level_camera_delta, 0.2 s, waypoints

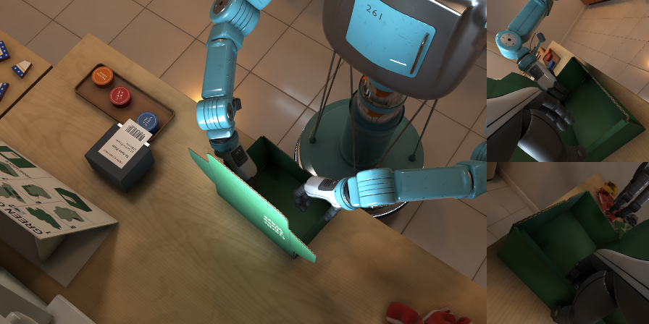R -52 1347 576, -25 97 -1, 70 17 -69, 30, tips 15 25 124, 21 71 125, 4 71 124. L 133 1259 461, -8 97 -21, 82 -6 -57, 36, tips 15 -22 124, 21 -73 125, 4 -74 125. Base. Camera 1382, -2 91 42, 100 2 0

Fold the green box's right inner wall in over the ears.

R500501500501500501482t501506499i500496500m500497500 L498490544515494491499t501500500i500501500m500500500 B500500500
